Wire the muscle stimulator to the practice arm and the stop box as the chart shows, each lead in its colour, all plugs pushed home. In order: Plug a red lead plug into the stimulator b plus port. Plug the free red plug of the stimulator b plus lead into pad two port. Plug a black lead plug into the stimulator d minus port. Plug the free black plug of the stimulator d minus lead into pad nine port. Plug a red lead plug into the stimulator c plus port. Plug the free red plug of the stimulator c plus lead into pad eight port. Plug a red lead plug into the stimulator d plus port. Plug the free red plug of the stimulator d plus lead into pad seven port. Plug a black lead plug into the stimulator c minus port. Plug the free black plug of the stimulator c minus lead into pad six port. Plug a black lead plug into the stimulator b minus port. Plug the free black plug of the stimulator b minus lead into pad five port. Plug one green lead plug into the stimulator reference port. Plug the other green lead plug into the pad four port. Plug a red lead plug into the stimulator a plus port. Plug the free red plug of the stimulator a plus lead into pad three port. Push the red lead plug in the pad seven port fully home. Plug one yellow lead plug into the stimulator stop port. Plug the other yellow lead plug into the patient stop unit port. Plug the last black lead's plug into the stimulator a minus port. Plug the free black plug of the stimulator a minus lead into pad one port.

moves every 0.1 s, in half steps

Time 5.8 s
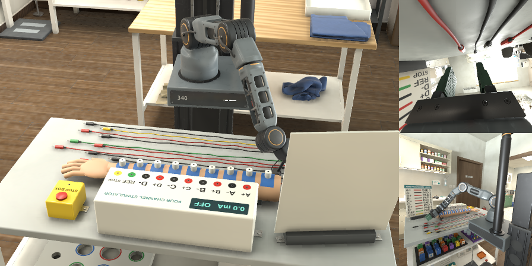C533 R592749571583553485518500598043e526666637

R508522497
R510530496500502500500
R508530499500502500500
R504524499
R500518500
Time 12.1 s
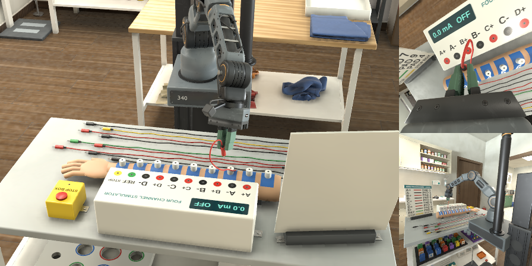C533 R514711547486589457409506541010e508640648

R472554466487486519500
R486552480494492509500
R494542489
R497526494
R500512498
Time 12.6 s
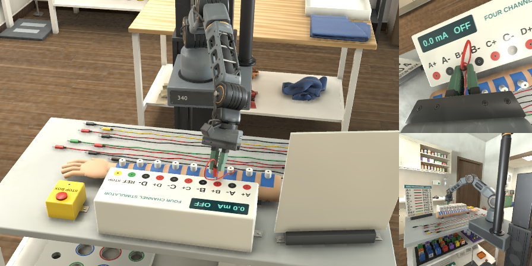C533 R509722541482585450406500534010e508646643

hold
hold
hold
hold
R502502500
R504506501
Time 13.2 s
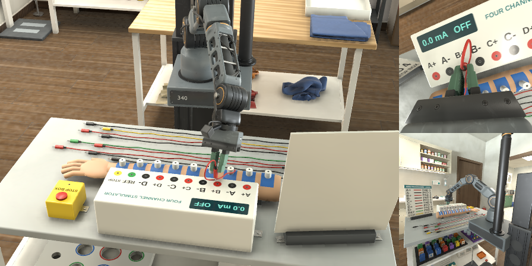C533 R510723541482585450406500534010e508646643

R506508501
R506510501
R504510499
R502510500
R502510500
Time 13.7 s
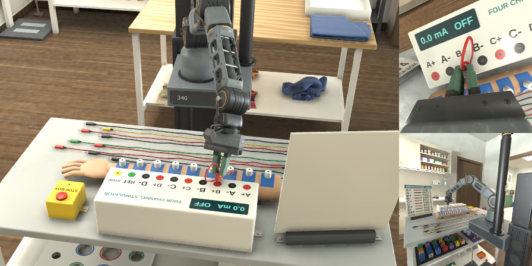C533 R511726541482585450406500534010e508648642

R500512500
R500514502
R500516500500500500500
R500518500
R500516500
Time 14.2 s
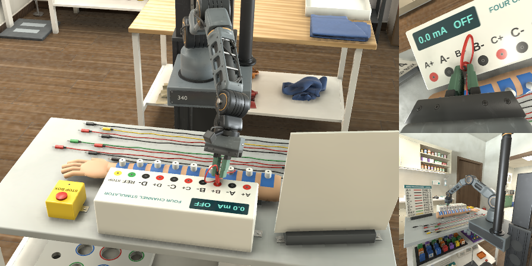C533 R511727542482584449406500534010e509648642

R500520500
R500524500
R500528500
R500528500
R500528502
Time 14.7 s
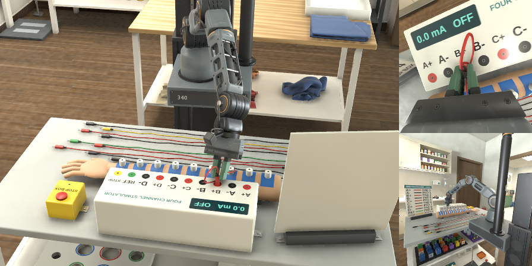C533 R511729541482583448406501534011e509649641

R500532502
R500502500504500499500
hold
hold
hold
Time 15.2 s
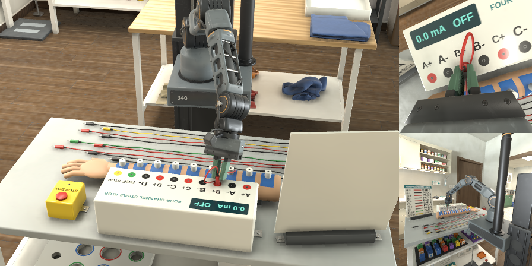C533 R511729541482584449406500534010e509649641

hold
hold
R500500500502500500500
R500498502
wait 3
R500498500502500500510
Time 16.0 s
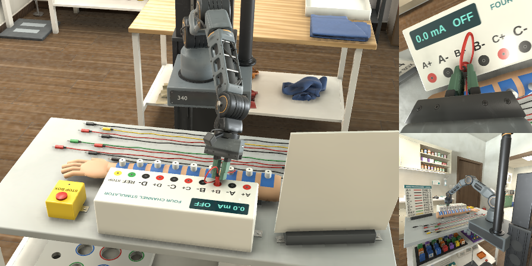C533 R511729541482584450406500534010e509649641

hold
hold
hold
hold
hold
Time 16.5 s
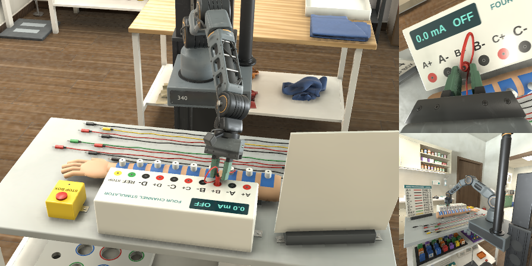C533 R511729541482585450406500534020e509649641

R501488506
R505466515
R505450528505494503500
R501448538516484509500
R490454546523478514500
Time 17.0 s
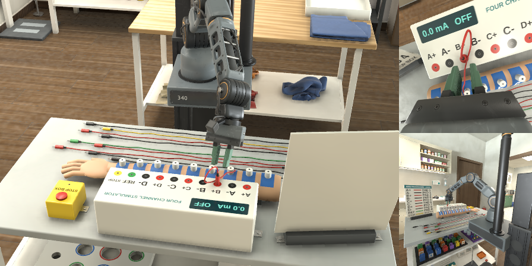C533 R512720547482587454404495529020e508642646

R481462554525478516500
R472472558527478516523
R466482559527476516500
R462490560527476516500
R460494562525476516500
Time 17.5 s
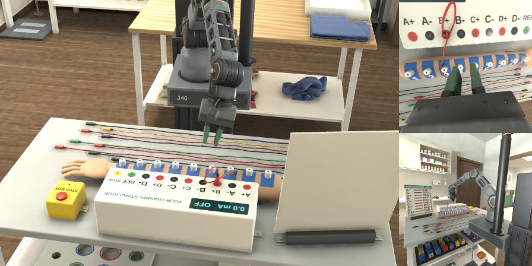C533 R504713562477593470403477505020e506634654

R458498560525476516500
R457502558527478517500
R455504557527478517500
R453506555525478516500
R451508553525478516500
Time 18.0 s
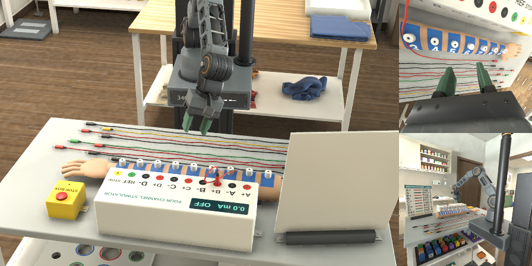C533 R492713578467594486409465477043e502628660

R450510549525476516500
R449512546527476516500
R445512544525478516500
R444516538525478516500
R441518535525478516500
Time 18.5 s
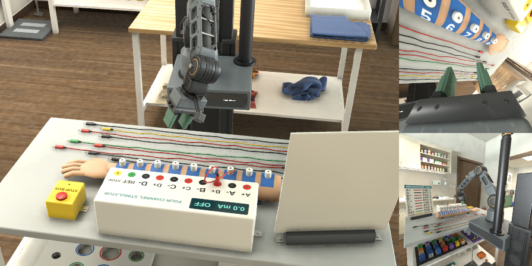C533 R478717590455589500423461450043e499627662

R440520531525478516500
R440520527525478516500
R439522521525478516500
R436526515525476516500
R437528513525476516500
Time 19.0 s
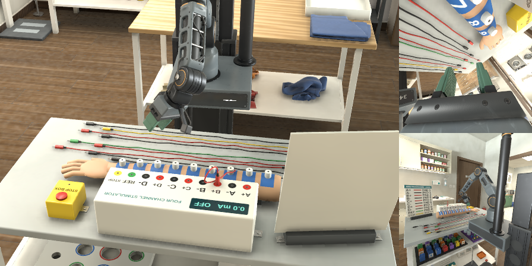C533 R461723597442581509442466426043e495630658

R439528509525478516500
R440528506525478516500
R438532505523476516500
R440534505523476516500
R444536506525476516500
